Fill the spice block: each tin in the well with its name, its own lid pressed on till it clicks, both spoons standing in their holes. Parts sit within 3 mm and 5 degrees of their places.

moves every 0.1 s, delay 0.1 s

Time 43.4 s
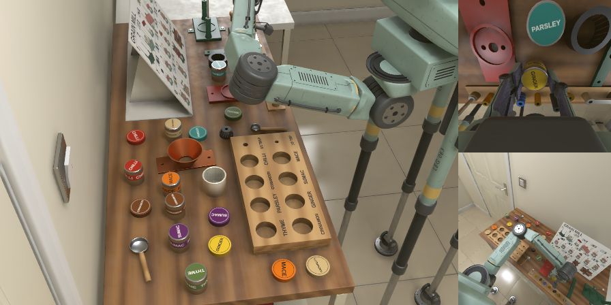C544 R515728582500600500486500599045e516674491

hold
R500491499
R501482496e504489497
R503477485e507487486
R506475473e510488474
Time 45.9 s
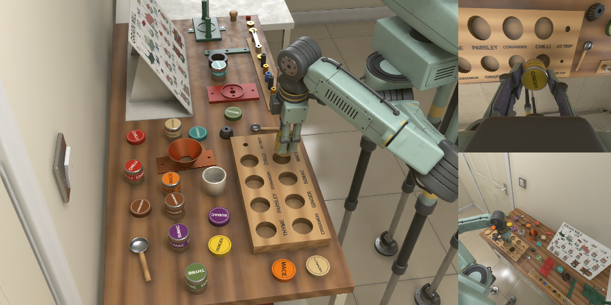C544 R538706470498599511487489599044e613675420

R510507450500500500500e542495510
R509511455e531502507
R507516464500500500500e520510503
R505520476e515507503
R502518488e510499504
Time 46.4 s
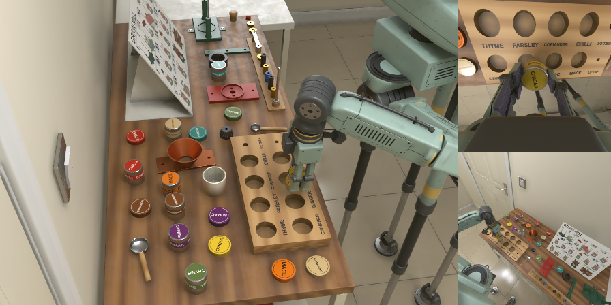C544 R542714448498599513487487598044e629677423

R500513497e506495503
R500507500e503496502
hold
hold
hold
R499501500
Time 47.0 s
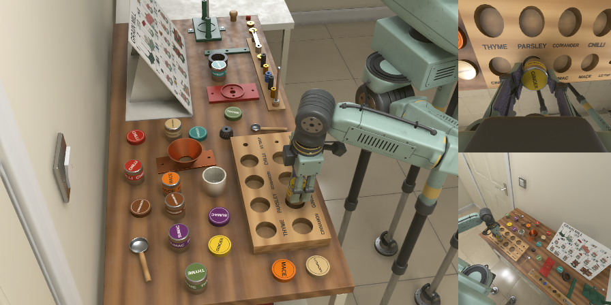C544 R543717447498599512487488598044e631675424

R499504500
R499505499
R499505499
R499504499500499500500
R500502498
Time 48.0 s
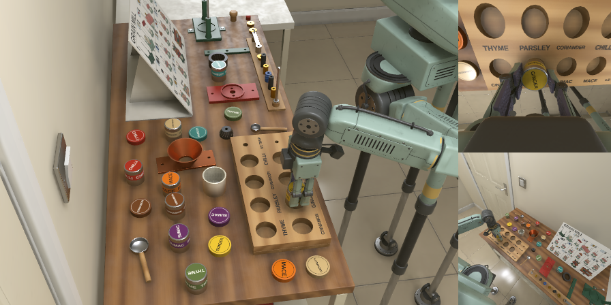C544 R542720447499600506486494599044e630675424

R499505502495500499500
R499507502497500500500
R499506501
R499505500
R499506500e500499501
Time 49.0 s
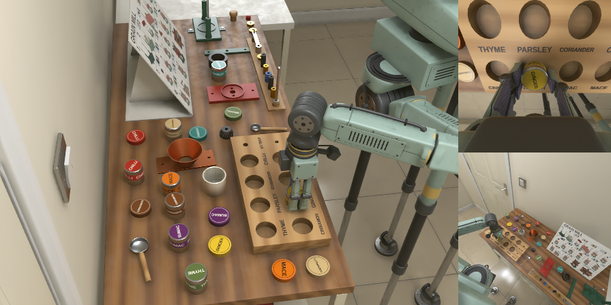C544 R542725448500600500486500599044e629673424

R500500500500500500510
hold
hold
hold
hold
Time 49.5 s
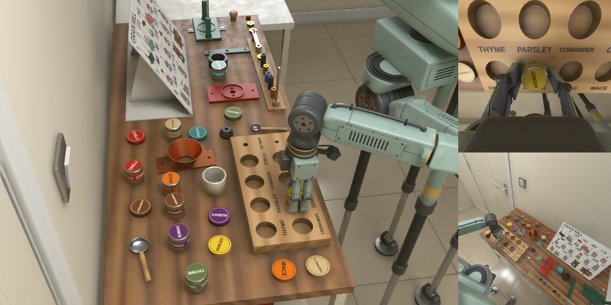C544 R542725448500600500486500599054e629673424

R500493500
R499484500
R494476500500501500500
R487471500500503500510
R473474498500506500500e471484498
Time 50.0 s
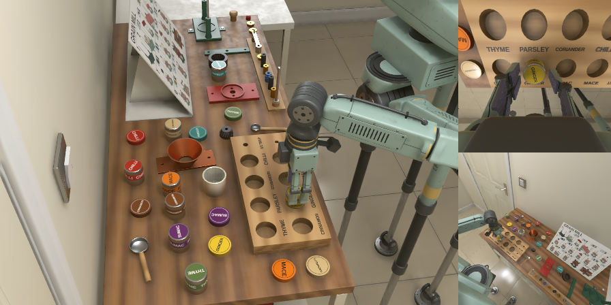C544 R539715448500600500488500599055e625670424

R459481498500509500500e457486495
R451488498500512500500e449492494
R449492498500514500500e448497496
R451495497499515500500e451500498
R454498498499516501500e455502500
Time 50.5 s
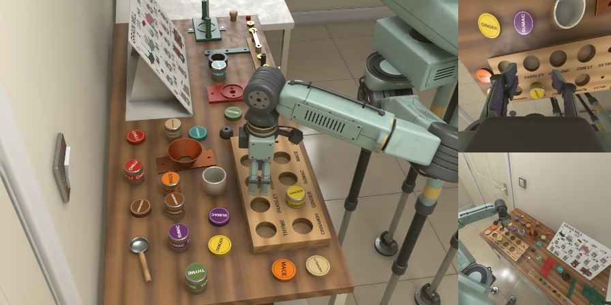C544 R515708447501600501510499599064e600666422

R454500498500518501500e456504502
R456501498500517501500e458505504
R453502497499517501500e456507506
R450504497499516501500e454507509
R452508498499513501500e457508511
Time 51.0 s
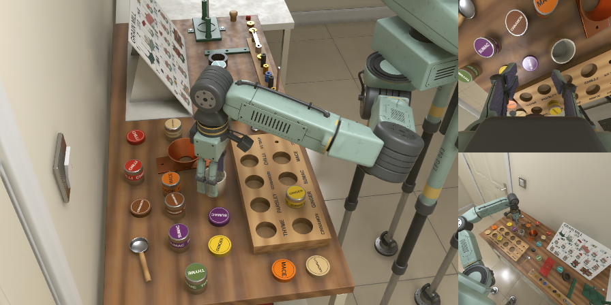C544 R489708446501600501541499591064e574668426

R454511498499511501500e460509513
R462515497500508501500e468510511
R472518498500505501500
R485517499499503501500
R494514499
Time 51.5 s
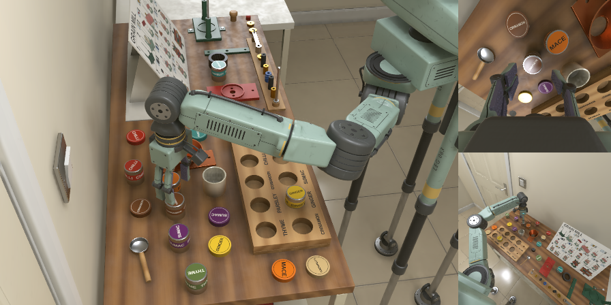C544 R471716445501600500553499585064e559674431

R499508500
hold
hold
hold
R501508499
R501515499
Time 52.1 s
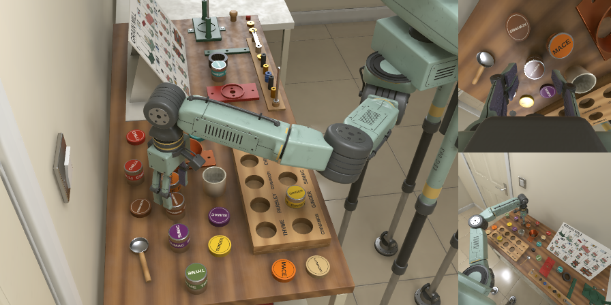C544 R471718445500600500553500585064e559675430

R500519499
R500518500e502507497
R501515500e504505497
R500510500500500500471e503504498
R500506500e501503499
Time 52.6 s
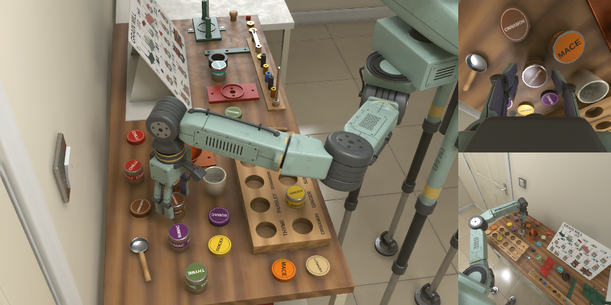C544 R472727445500600500553500585064e560679429

R500504500e502503499
Re500501500
hold
hold
hold
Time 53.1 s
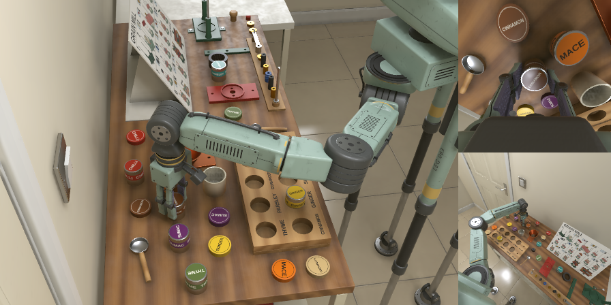C544 R472729445500600500553500585045e560680429

hold
R500491500
R502482500
R511476498501500500500
R522473495e518485495
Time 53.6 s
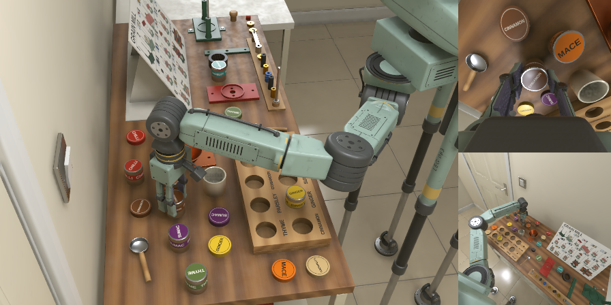C544 R472724445500600500553500585044e561677428

R533475493501500499500e530486491
R542478492502500499500e537490488
R547483490e542495487
R549487489503500498500e543497489
R550490489503501497500e543499491
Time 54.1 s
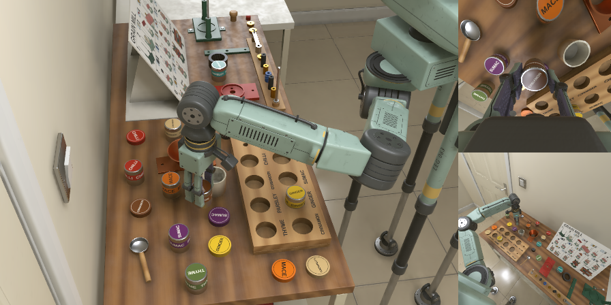C544 R493712440500600502553498585044e582672422

R550492489503501497500e543501493
R549495490503500498500e543503495
R550497490503500498500e545501498
R551499489503500498500e550492504
R550501489503500498500e549494506
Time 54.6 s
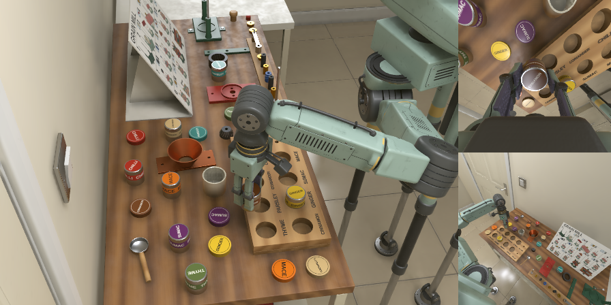C544 R520709434503600507554492584044e608671421

R548504490502500498500e545502506
R544508490502500498500e541507506
R535514492e535503508
R523517495e525497509
R511516498e513498505
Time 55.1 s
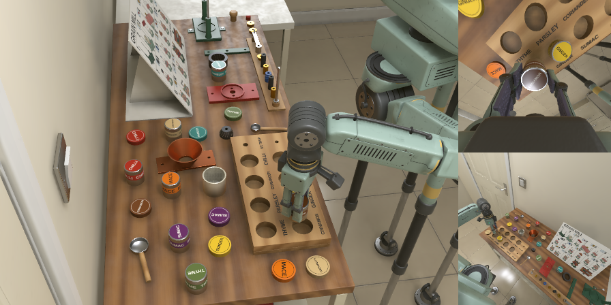C544 R543713429506599510553488584044e629672424

R503512499e504502501
R500507500e500501500
hold
hold
hold
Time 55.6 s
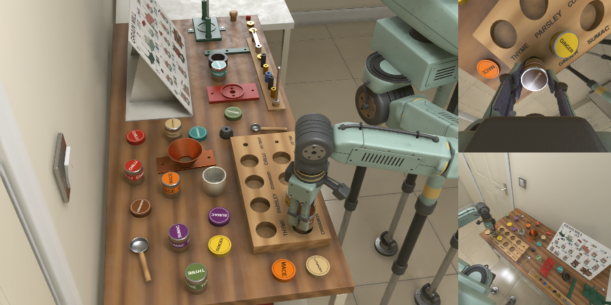C544 R545718429506599510553488584044e630672425

R500501500
R499504500
R499505500
R500504500
R500503499
R499502498
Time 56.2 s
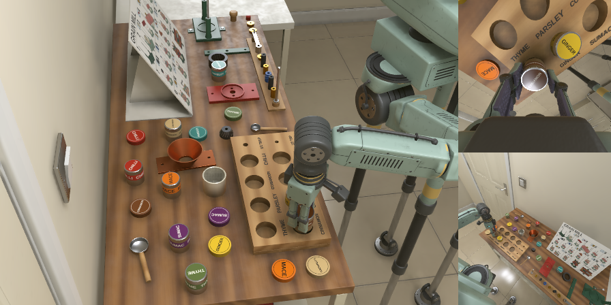C544 R544720429506599510553488584044e630674424

R498501498
R500501500497500502500
R501502501494500503500
R501504502493500504500
R501505502495500503500
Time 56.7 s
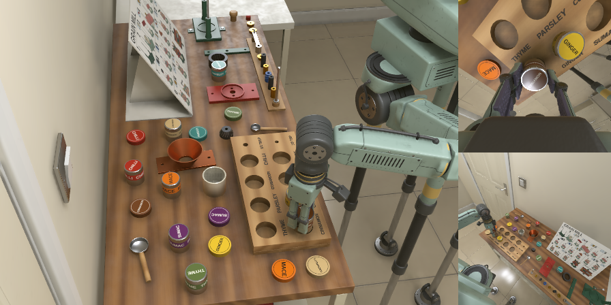C544 R544720429503600505554494584044e632674425

R501507501497500502500
R500507501499500501500
R500505501
R500505500
R500506500
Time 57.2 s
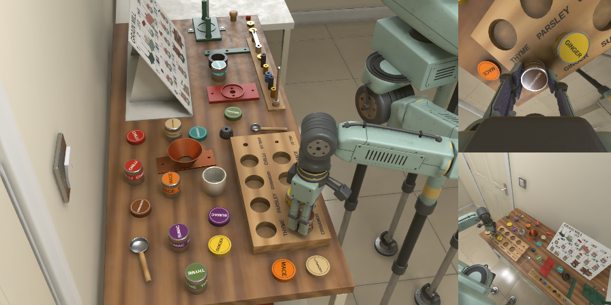C544 R545723429500600501554499584044e634675425

R500505500e502499501
hold
hold
R500500500500500500510
hold
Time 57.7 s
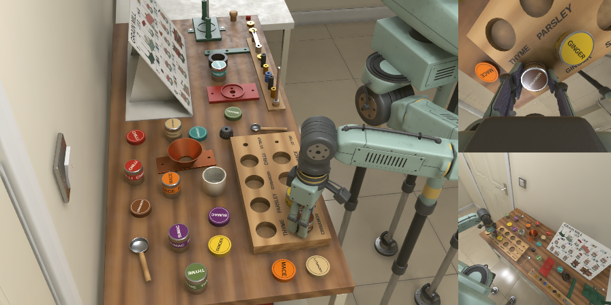C544 R545725429500600501554499584044e635675426

hold
hold
hold
R500494500
R500486500
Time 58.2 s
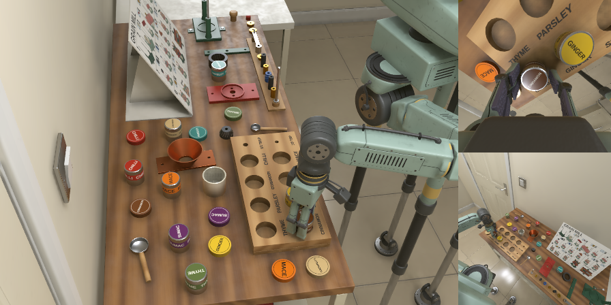C544 R545725429500600501554499584054e635675426

R497476498500499500500
R491470495500497500510
R479472488500495500500e478482498
R467480481500492500500e466483495
R460487476500489500500e459486494
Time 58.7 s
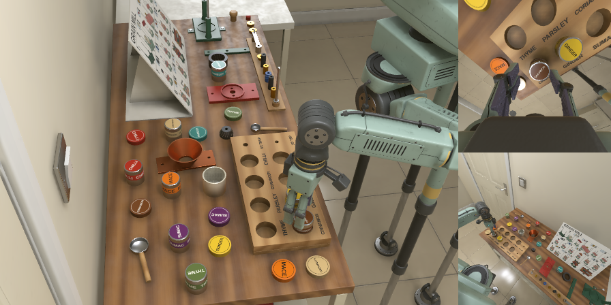C544 R538712426500600501549499587064e625667425

R458492476499486500500e458490495
R459495476499484500500e458492496
R461497477499484500500e461495497
R463499478499483500500e463497499
R464501479499483501500e464499500
